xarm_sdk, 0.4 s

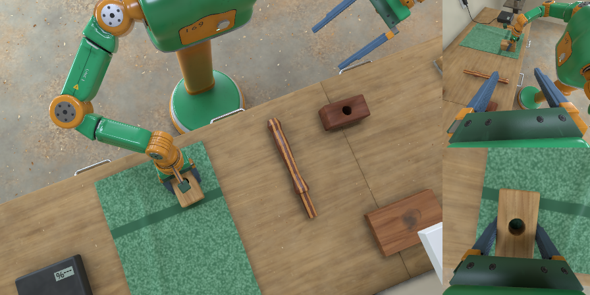R 426 -191 27, 37 3 -93, 9 -100 0, 66. L 297 207 337, 12 -79 -60, -95 -27 17, 80. Camera 502 -112 958, -15 6 -99, 37 93 0
right.set_servo_cartesian([425.9, -190.6, 26.5, 179.8, -21.8, 5.0])
right.set_gripper_position(700)
left.set_servo_cartesian([297.3, 207.2, 336.8, 164.4, -51.8, -61.8])
left.set_gripper_position(850)

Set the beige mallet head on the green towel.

right.set_servo_cartesian([425.9, -189.7, 25.4, 179.8, -21.8, 5.0])
right.set_gripper_position(850)
left.set_servo_cartesian([322.7, 192.0, 311.8, 165.1, -49.9, -55.3])
left.set_gripper_position(706)
